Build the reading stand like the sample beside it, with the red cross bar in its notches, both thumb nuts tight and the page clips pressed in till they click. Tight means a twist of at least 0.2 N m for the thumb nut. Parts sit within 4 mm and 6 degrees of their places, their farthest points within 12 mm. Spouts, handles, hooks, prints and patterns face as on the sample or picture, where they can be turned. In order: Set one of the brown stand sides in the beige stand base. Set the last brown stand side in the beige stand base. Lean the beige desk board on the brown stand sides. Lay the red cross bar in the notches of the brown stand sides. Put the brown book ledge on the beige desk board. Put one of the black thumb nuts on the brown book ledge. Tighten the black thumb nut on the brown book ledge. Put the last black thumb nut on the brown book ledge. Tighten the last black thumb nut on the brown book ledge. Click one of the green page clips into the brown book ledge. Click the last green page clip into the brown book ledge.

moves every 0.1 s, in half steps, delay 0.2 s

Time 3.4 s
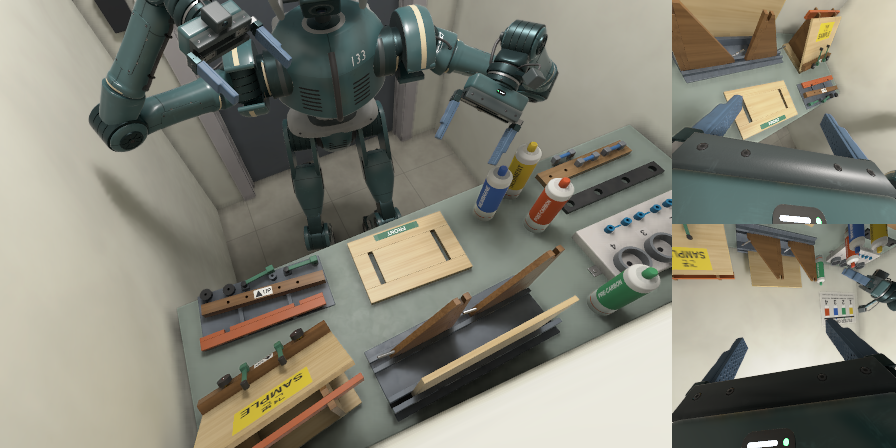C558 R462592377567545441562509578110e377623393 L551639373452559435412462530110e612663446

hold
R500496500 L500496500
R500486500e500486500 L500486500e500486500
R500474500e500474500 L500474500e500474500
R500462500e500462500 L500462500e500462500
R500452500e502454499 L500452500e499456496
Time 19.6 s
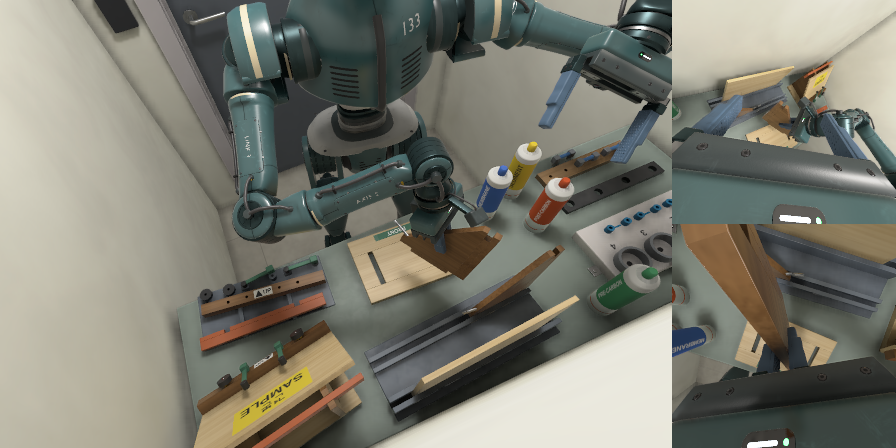C558 R540665337523595479435499424011e456634338 L577600339454559433412462527110e635623414

R519516538495536496500
R519518538495536493500e536506509
R518520539494536492500e535494505
R516518537493536493500e537490504
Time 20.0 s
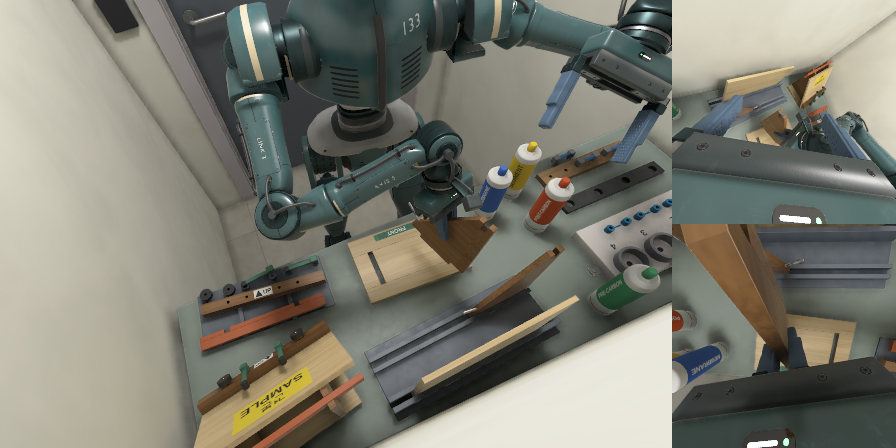C558 R544669345518594471417499445011e464638341 L577600339454559433412462527110e635623414

R515520536493534493500e538490505
R515524531495526493500e532488504
R512526528498516494500e524488503
R507526517e514494502
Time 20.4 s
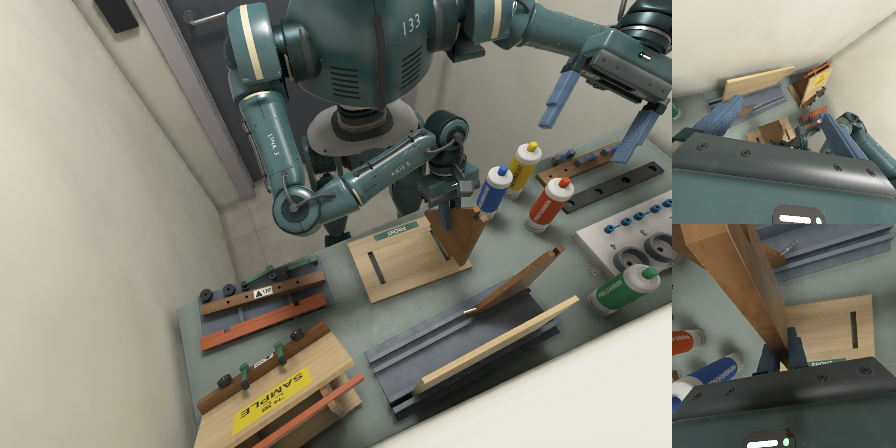C558 R547673352515592463407501464011e470636342 L577600339454559433412462527110e635623414

R502524506500502500500
R500516500
hold
hold
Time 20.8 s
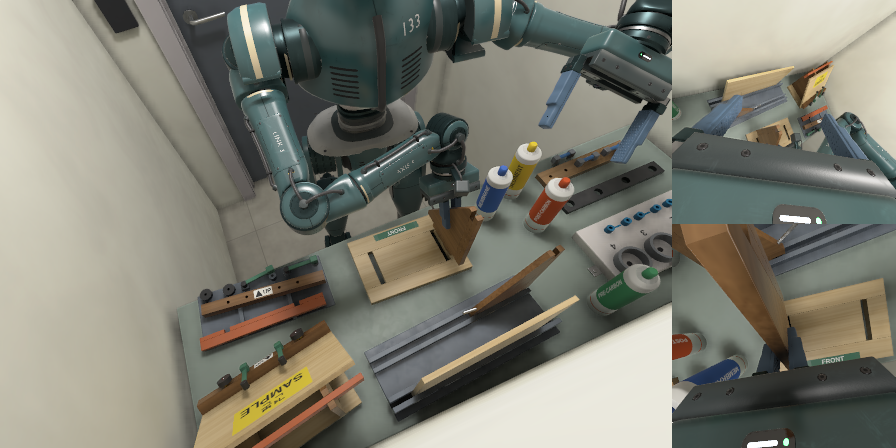C558 R548678355514592462405502469011e473635342 L577600338454559433412462527110e635624414

hold
R498506501
R498514501
R497524500502500499500
R497528500
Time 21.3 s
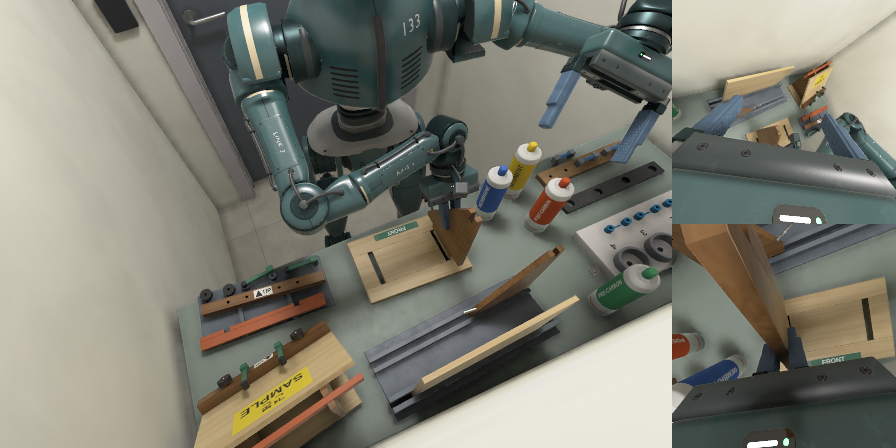C558 R548680355514592462405502468011e473636343 L577600339454559433412462527110e635624414

R496526501
R498522501
R500516500
R500514500
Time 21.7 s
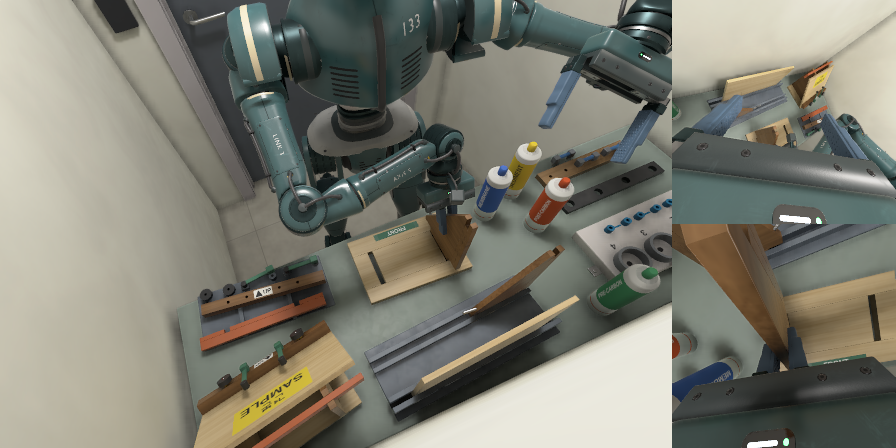C558 R547685355515592463405502469011e471639344 L577600339454559433412462527110e635624414

R500508500502500499500
hold
hold
R501500502500500500500
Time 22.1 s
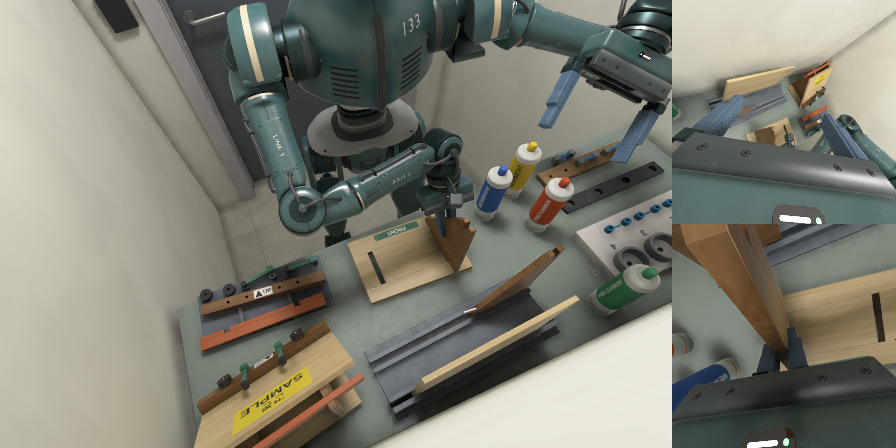C558 R547687355515592464405503469011e471640344 L577600339454559433412462527110e635624414

hold
R501506502
R502512499
R502518499
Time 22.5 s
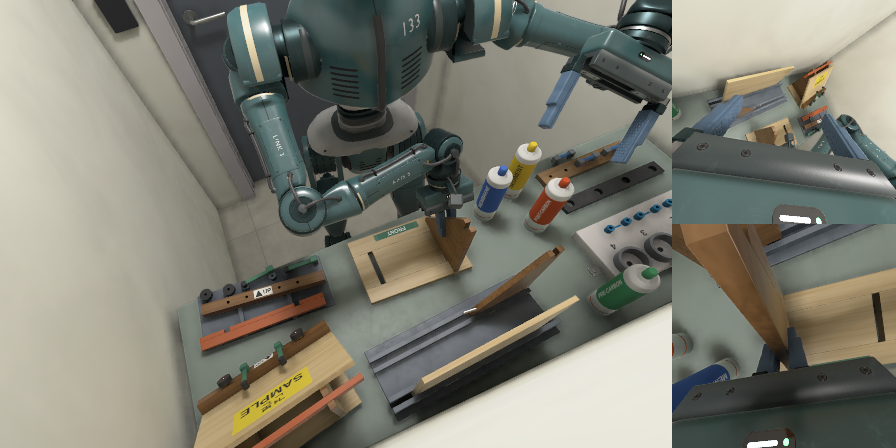C558 R547687355514592463405502469011e471640344 L577600339454559433412462527110e635624414

R500520497
R500524497500500500500
R502530496
R502532496
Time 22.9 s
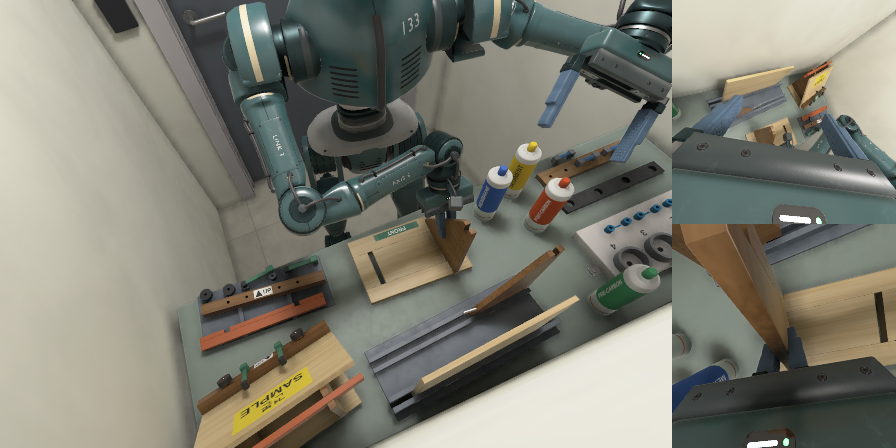C558 R548688355514592464405502469011e471640344 L576600339454559433412462527110e635623414

R500530497
R499518498
R498506501
R498502501e499496498
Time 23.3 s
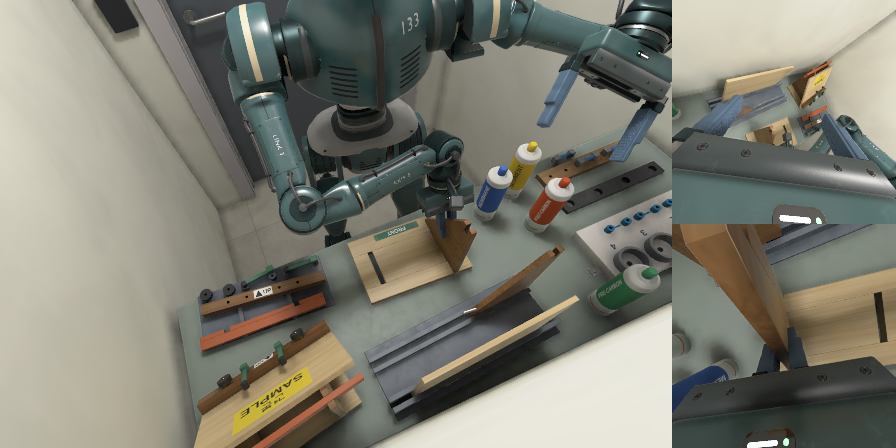C558 R548688355514592464405502469011e471641344 L576600339454559433411462527110e635624414

Re500494497
hold
hold
R500502500500500500514
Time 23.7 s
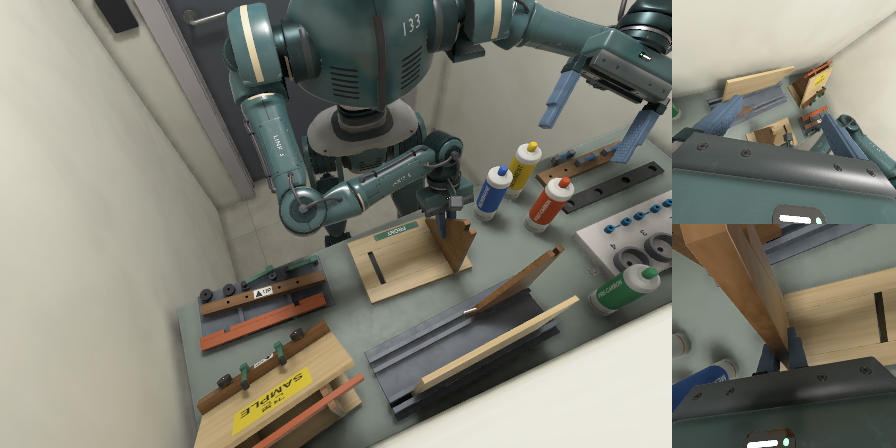C558 R548688355514592464405502469011e471640344 L577600339454559433412462527110e635624414

hold
hold
R500502500
R498498501
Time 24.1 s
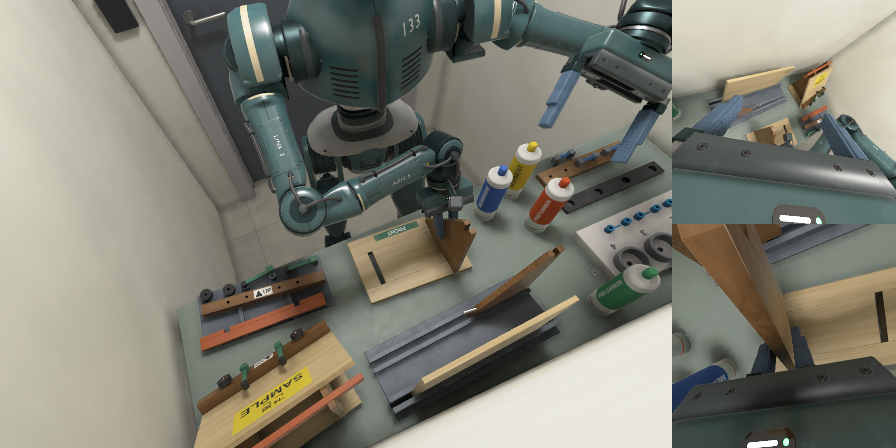C558 R548689355514592464405502469025e471640344 L577600339454559433412462527110e635624414

R499488506
R497476510
R496462515
R494454519
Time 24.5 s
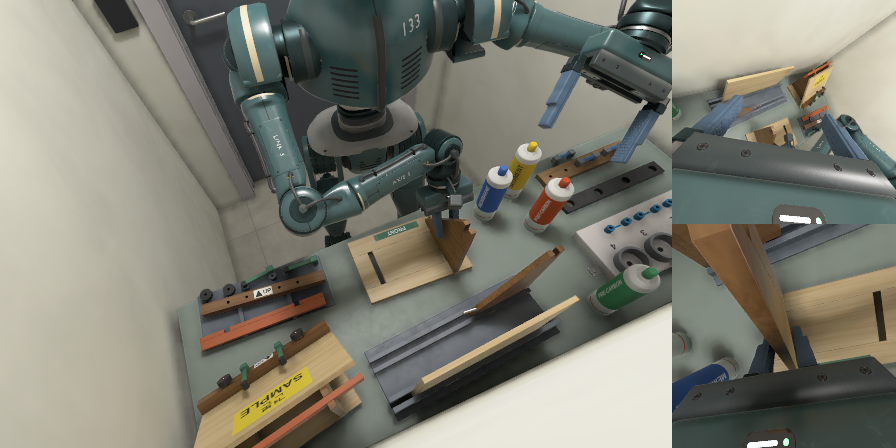C558 R547686356514592464405502469025e471640344 L577600339454559433412462527110e635624414

R494452519
R492456513500498500504e509466489
R492454503501492502500e501444477
R490450492503484505500e493434473
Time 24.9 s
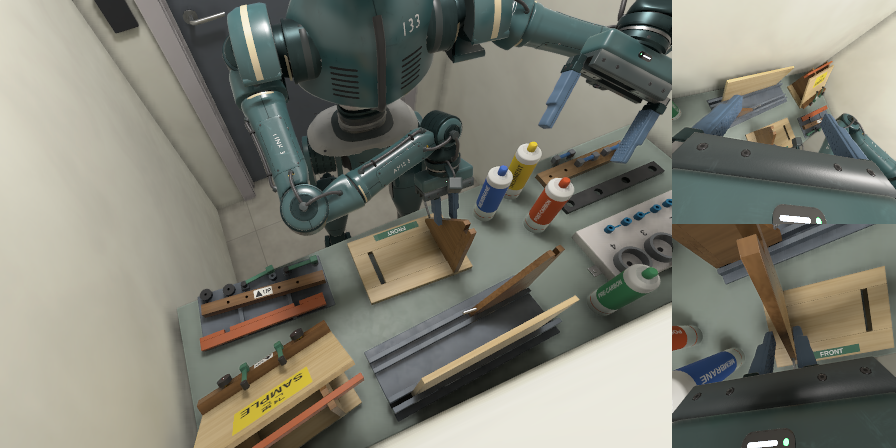C558 R546677360515592464405503468028e473636342 L577600339454559433412462527110e635624414

R492450486505474507500e483444475
R493450480506466508500
R497452478507462507500
R499454474506464505500
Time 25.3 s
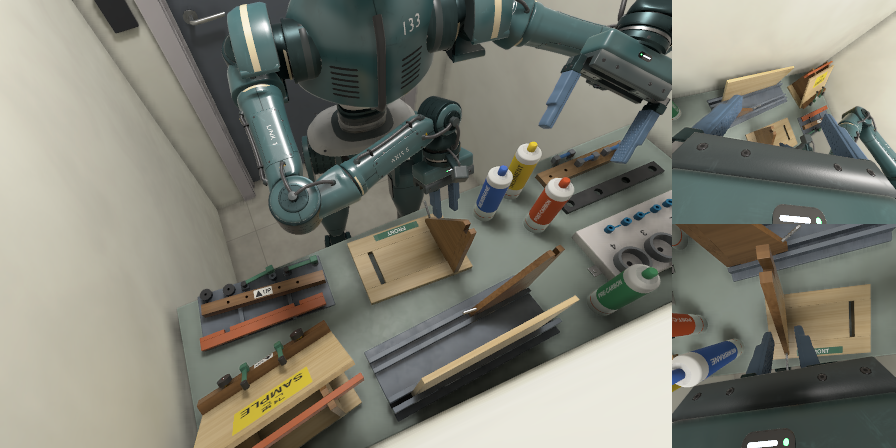C558 R544666357517594469412500452029e470624337 L577600339454559433412462527110e635623414

R503456469506464505500
R508458465505462507500
R511464460505462504500
R513470459504462502500
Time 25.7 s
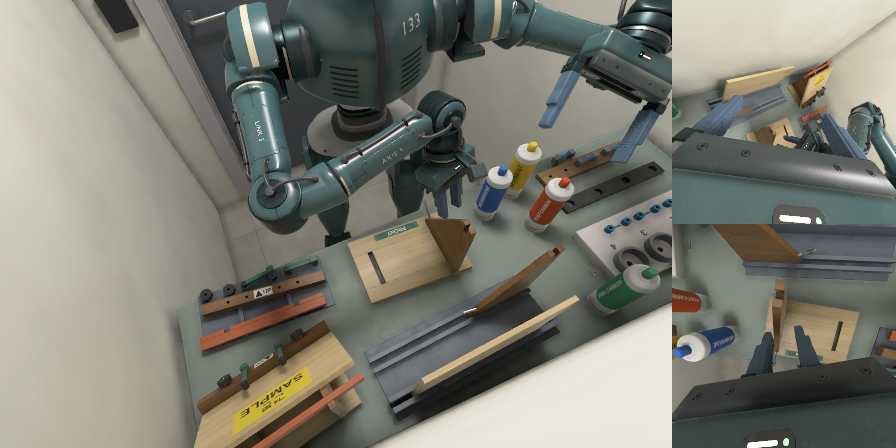C558 R545657351521595478428500430029e465617335 L577600339454559433412462527110e635623414

R516474457504462502500
R522480455504462502500
R524488454503462500500
R527492454503462498500
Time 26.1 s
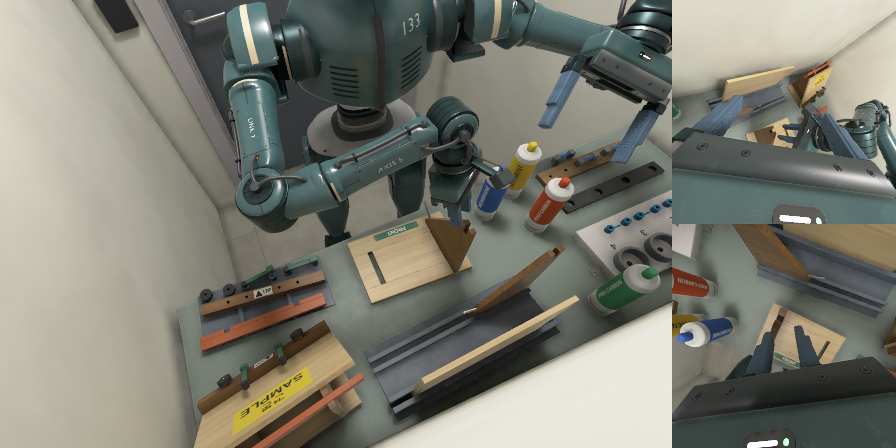C558 R548651342525596487450501413029e463614334 L577600339454559433412462527110e635623414

R527500454503462498500
R529506455502462499500e513514505
R529512455500462497500e519516506
R529518458501462494500e518508505
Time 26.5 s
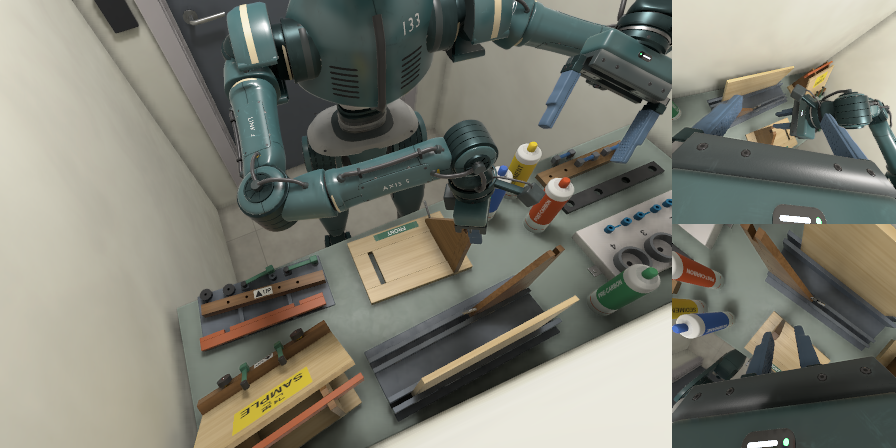C558 R554650332529596496475503403029e465615334 L577600339454559433412462527110e635623414

R527522459501462494500e519510506
R527526462501462494500e523512508
R528532466501462492500e526514509
R524536468501462492500
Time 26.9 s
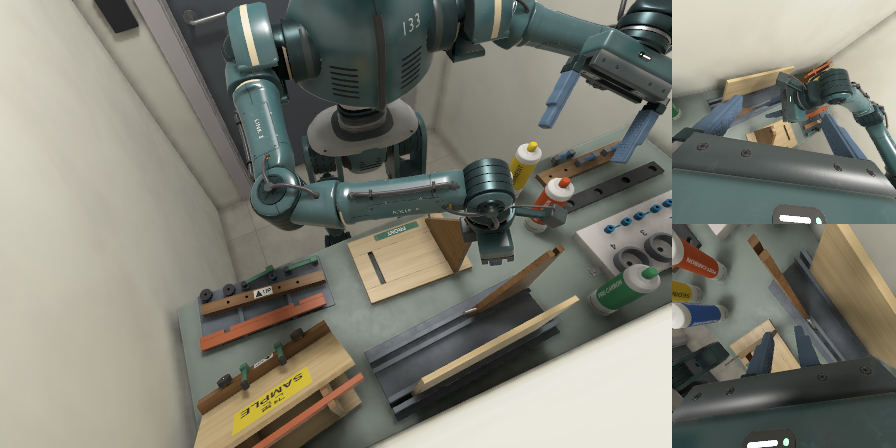C558 R560655323533594505502504400029e469617336 L577600339454559433412462527110e635623414

R522540475499462491500
R522542480499462491500
R522550487499468491500
R523554494499474491500
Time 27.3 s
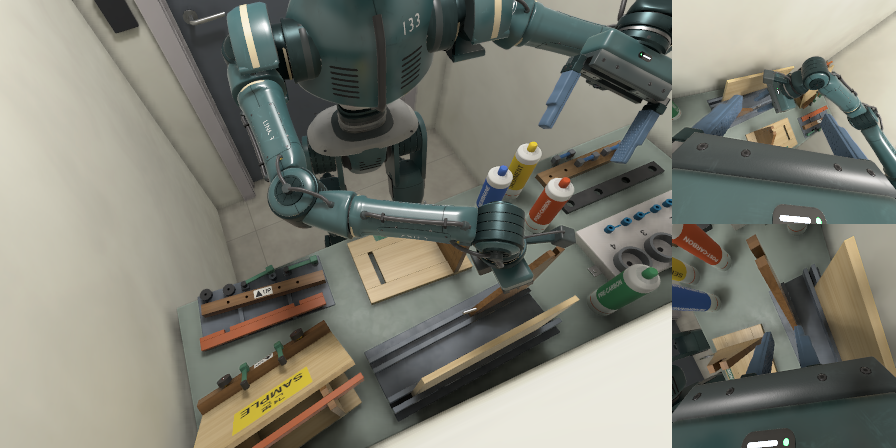C558 R565663318536592514529503404029e475620338 L577600339454559433412462527110e635623414

R517546500
R512532504499494498500
R507516503
R503506500500500500500
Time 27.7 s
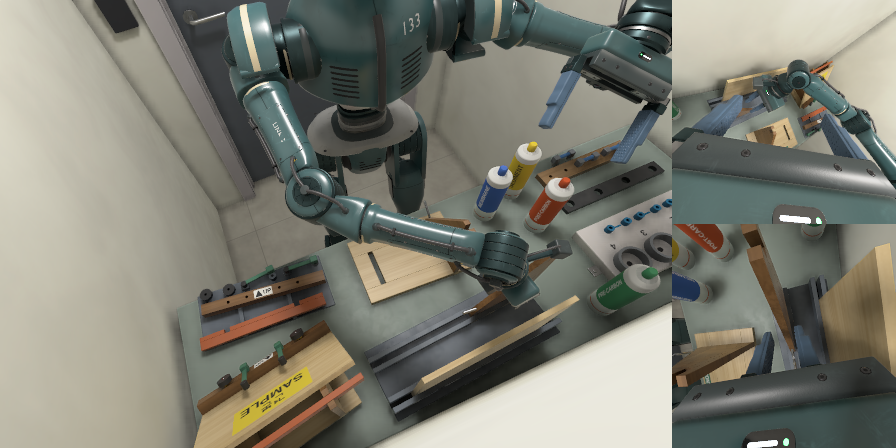C558 R568672317538591517540501408029e480624341 L577600339454559433412462527110e635623414

R500500500
hold
R500500500
R504510502
R511520505500500497500
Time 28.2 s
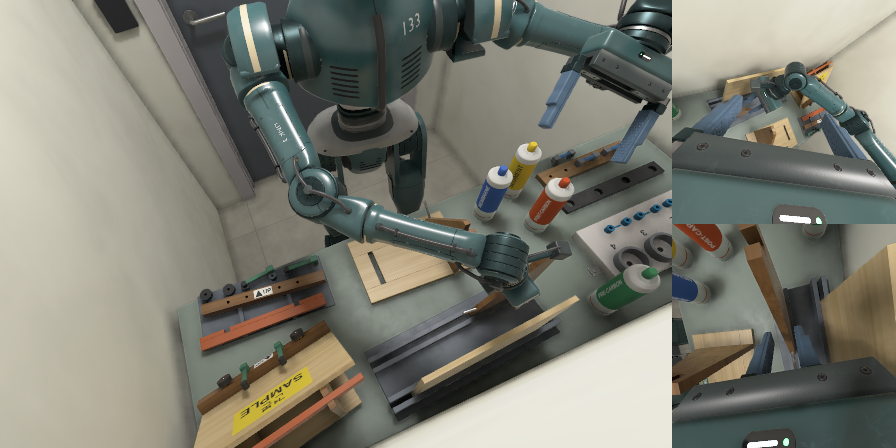C558 R569673317538591517540501408029e481625342 L577600339454559433412462527110e635623414

R516532509
R519538509
R519542509
R517540507
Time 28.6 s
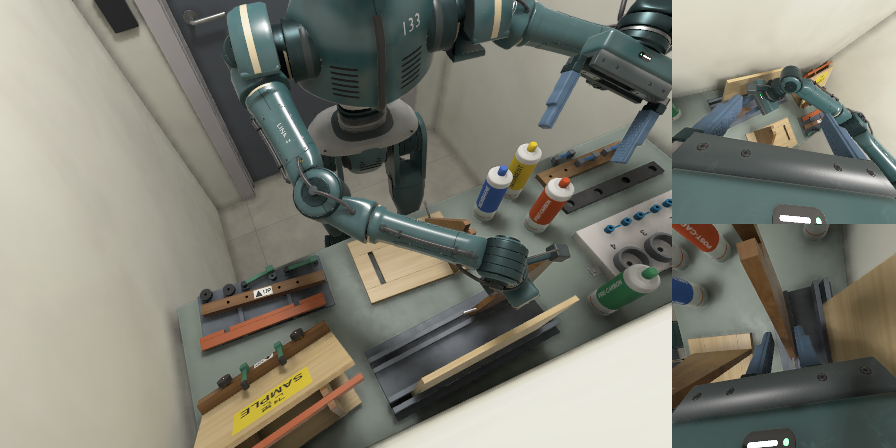C558 R571679319539590518540501408029e483627344 L577600339454559433412462527110e635623414

R513532505
R511522505
R506510501
R503504500
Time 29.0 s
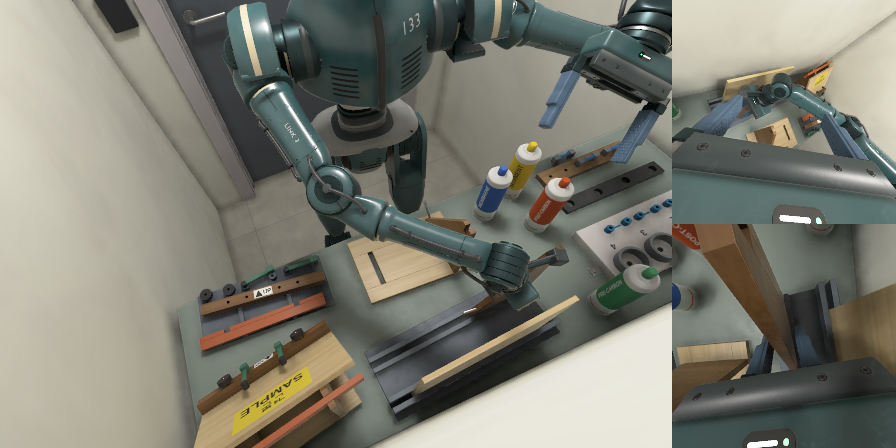C558 R574686320539590518540501408029e488630347 L577600339454559433412462527110e635623414

hold
R500500500500500500470
hold
hold
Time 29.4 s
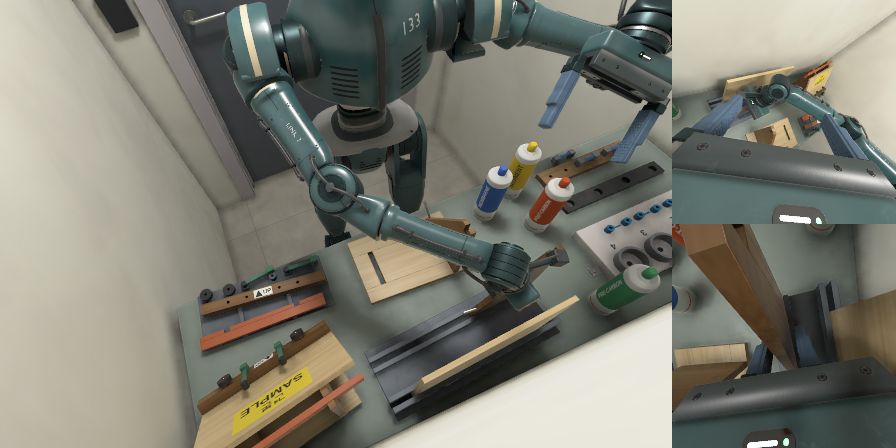C558 R575687320539590518540500408028e488630347 L577600339454559433412462527110e635623414

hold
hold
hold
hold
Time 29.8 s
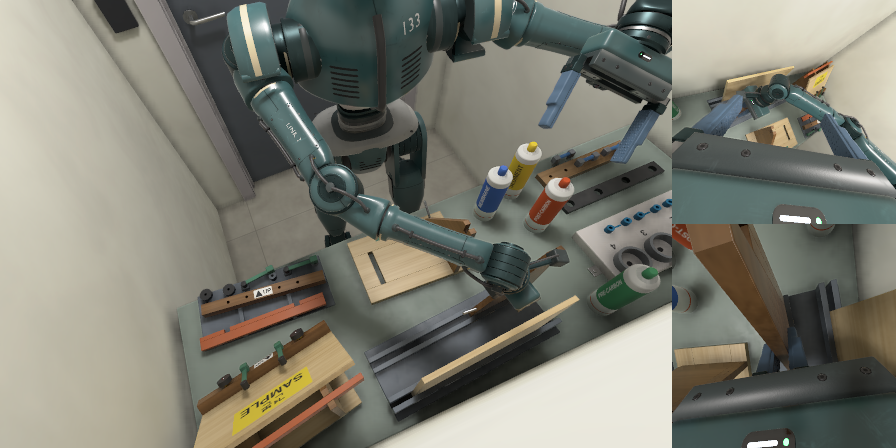C558 R575687320539590518540501408012e488630347 L577600339454559433412462527110e635623414

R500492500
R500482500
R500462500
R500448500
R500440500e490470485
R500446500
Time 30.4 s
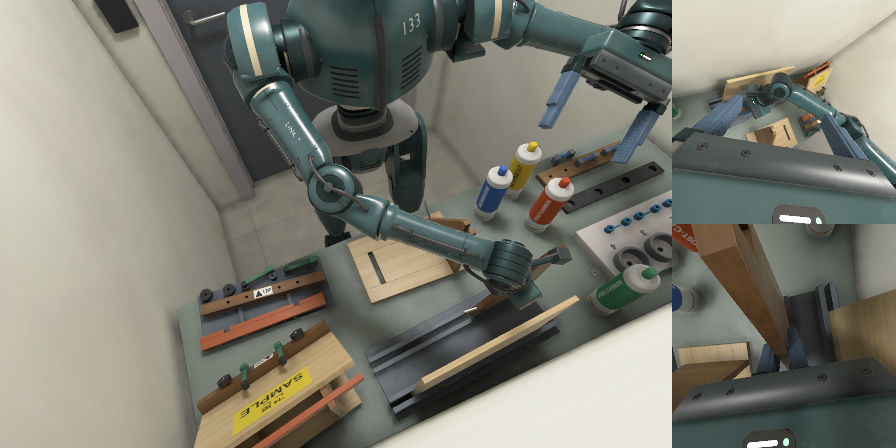C558 R575681320539590517540500408012e487627345 L577600339454559433412462527110e635623414

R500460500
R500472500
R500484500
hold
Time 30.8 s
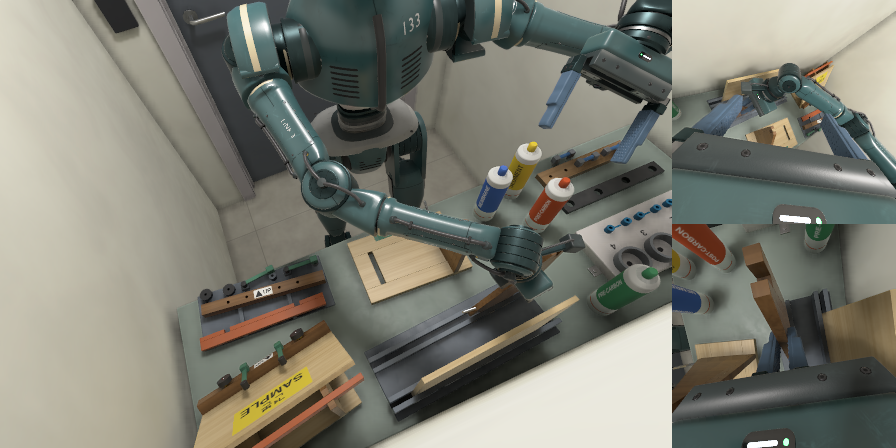C558 R575672320539590518540501408011e486623344 L577600338454559433412462527110e635623414

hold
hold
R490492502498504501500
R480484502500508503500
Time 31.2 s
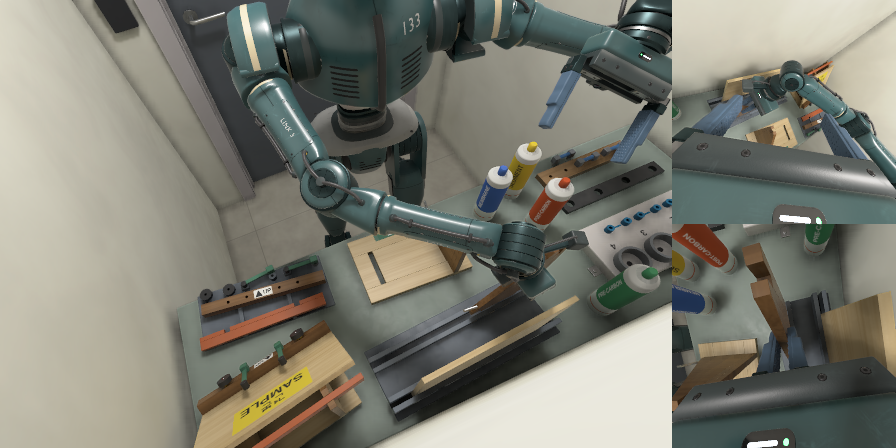C558 R575670320539590518540501408011e486622343 L577600338454559433412462527110e635623414

R467478501501516504500
R460476501500526507500
R455478505500532510500
R451482507501536509500
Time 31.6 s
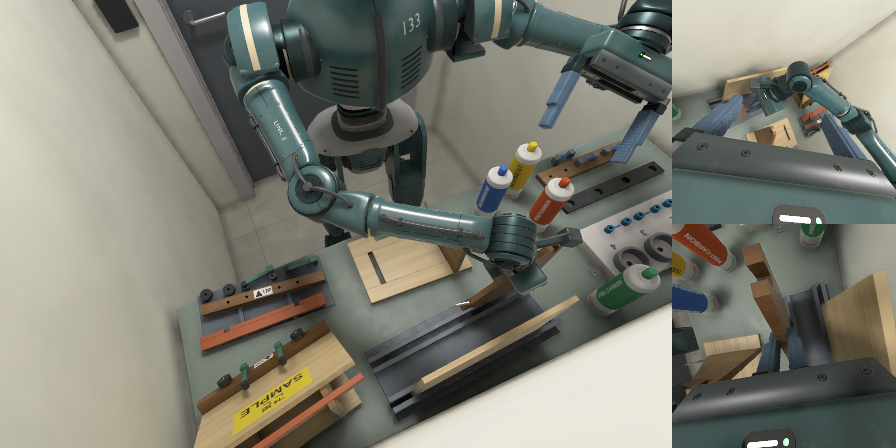C558 R569666320538592513530502404011e478622340 L577600338454559433412462527110e635623414

R451486510500538507500e446494482
R449490511500538507500
R450490513500536507500
R449494514499538506500
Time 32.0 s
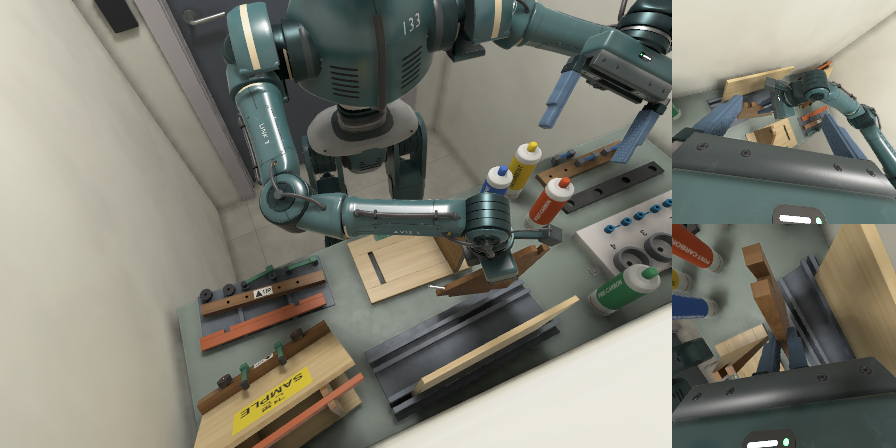C558 R558663322534594504503503400011e467621336 L577600338454559433412462527110e635623414

R449496514499538506500
R450498516499538506500
R451500517498538504500
R451502517498538501500
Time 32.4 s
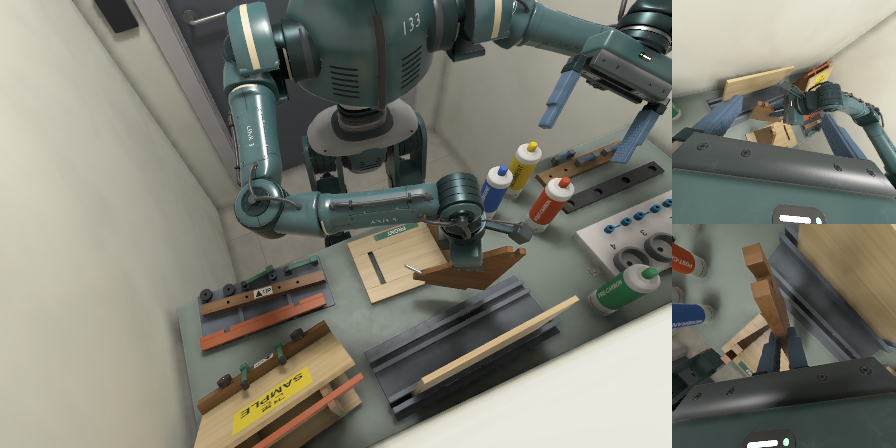C558 R548662325530595495477502403011e458622335 L577600338454559433412462527110e635623414

R449502518498538501500
R452502519498538501500
R452504519497538500500e466498500
R452504519497538500500e467500501
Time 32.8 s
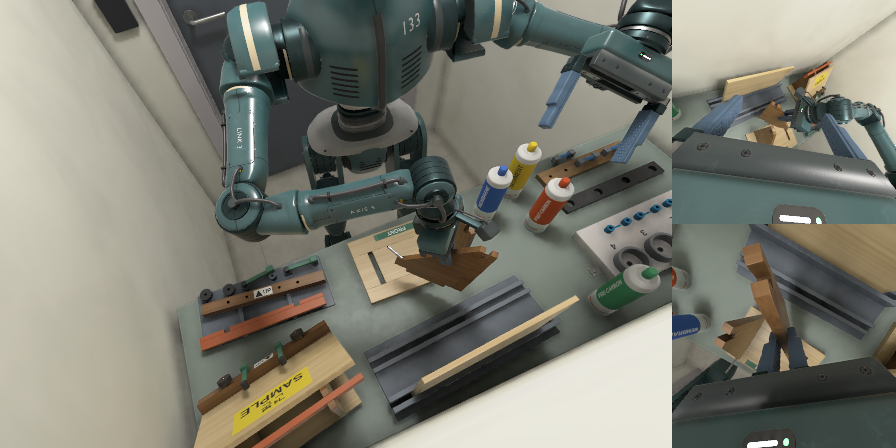C558 R538663329526596486451501413011e449624335 L577600338454559433412462527110e635623414

R452502519496538498500
R452500519496538498500
R452500519495538496500
R452500519495538496500
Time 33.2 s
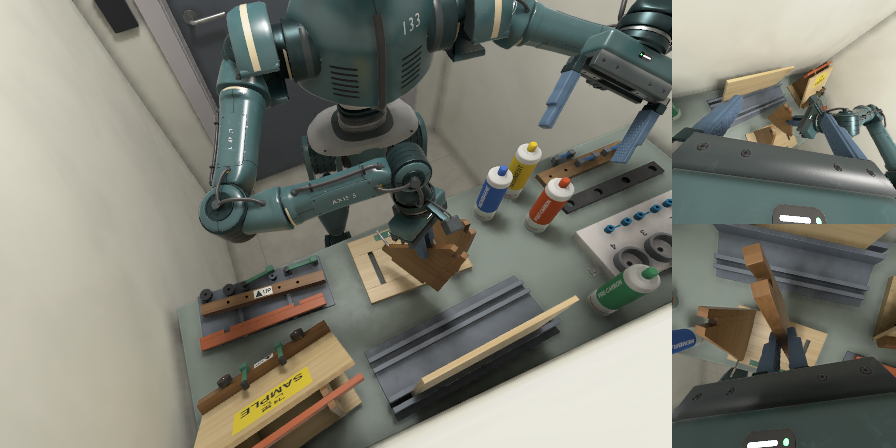C558 R527664333522595478429500430011e442624335 L577600338454559433412462527110e635623414

R452500519494538495500
R452498519495536493500
R452498519495534493500
R453496516495532493500
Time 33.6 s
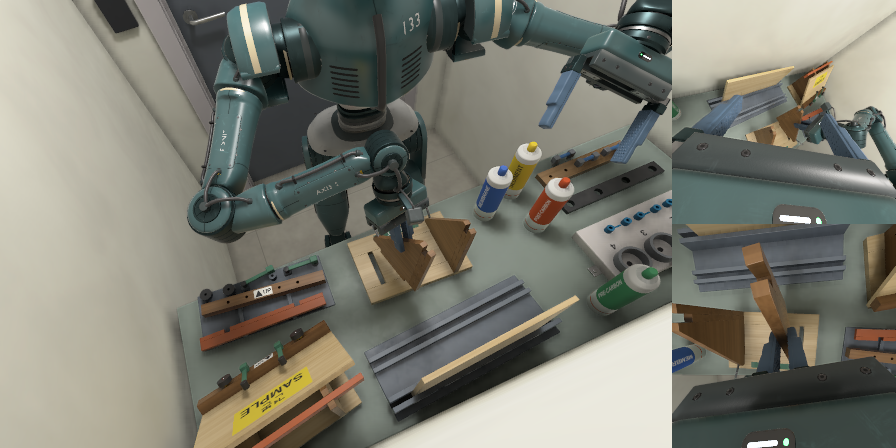C558 R517664337518593469413500451011e436627337 L577600339454559433412462527110e635623414

R457498515497526495500
R463502514498516497500
R479512508
R492520503
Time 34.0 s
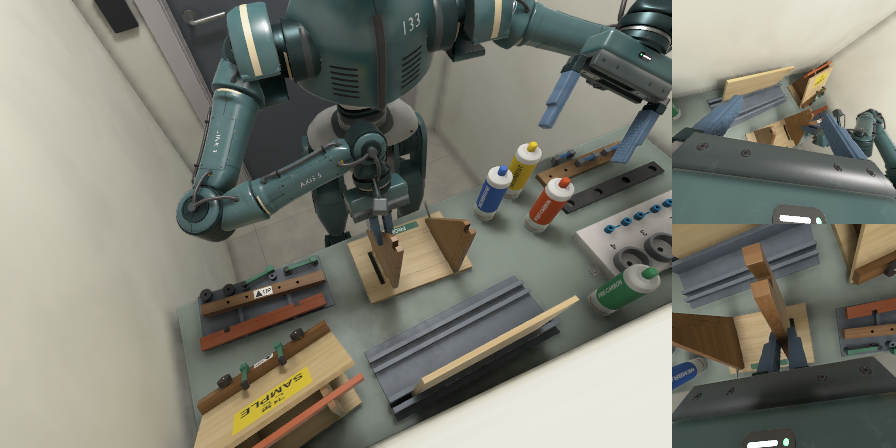C558 R508664340515592464405503468011e430629339 L577600339454559433412462527110e635623414

R500516500
hold
hold
hold
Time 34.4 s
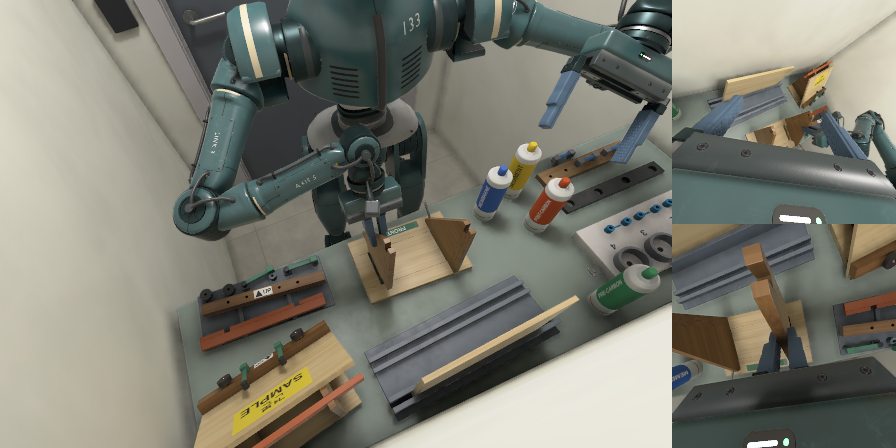C558 R507667341515592464405503468011e428631340 L577600339454559433412462527110e635623414

R500506500
R502514499497500500500
R502524499e497506502
R502526499e497506502
R500524497
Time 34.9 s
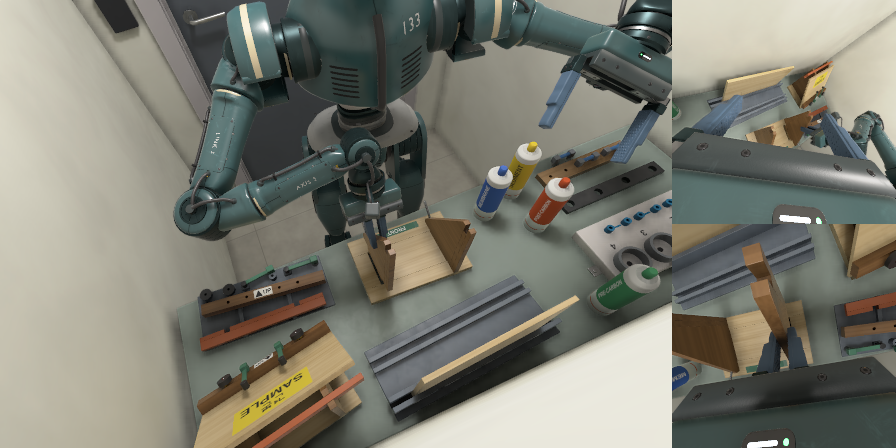C558 R508670340515592463405503468011e428632340 L577600339454559433412462527110e635623414

R500520500
R500516500
R498516501
R498518501
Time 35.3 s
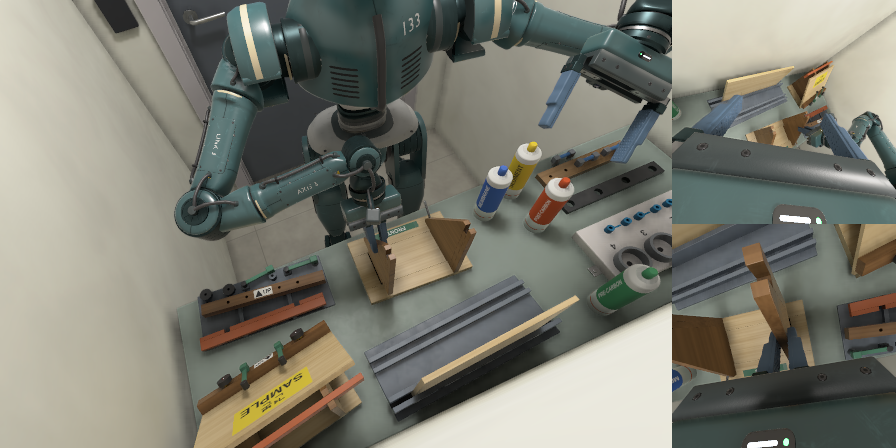C558 R508673340515591462405503468011e428633341 L577600339454559433412462527110e635623414

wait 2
R498512501
R498508501
R497506500
hold
R499506498
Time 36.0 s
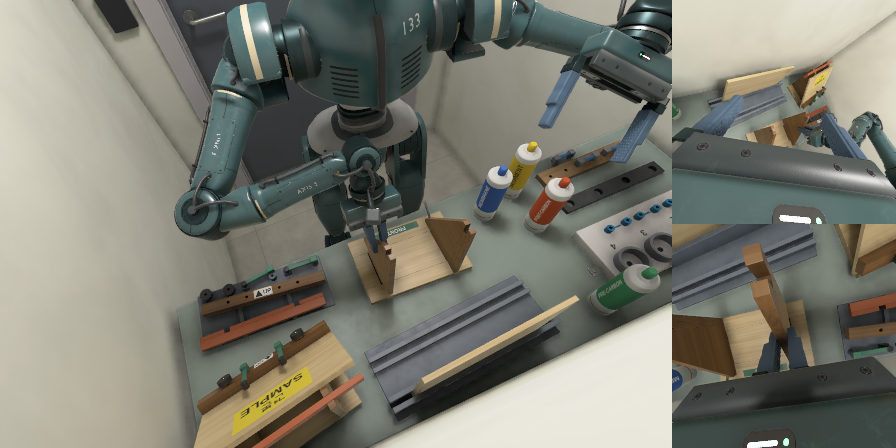C558 R508673340515591462405503468011e428633341 L577600339454559433412462527110e635623414

R502506499
R503506500
R503506500
R501506504
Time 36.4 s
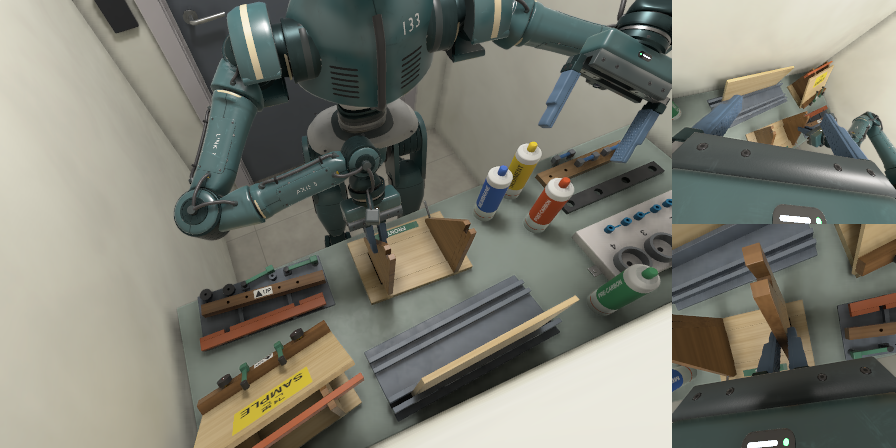C558 R508673340515591462405503468011e428633341 L577600339454559433412462527110e635623414

R498506504
R495506503
hold
R496508501
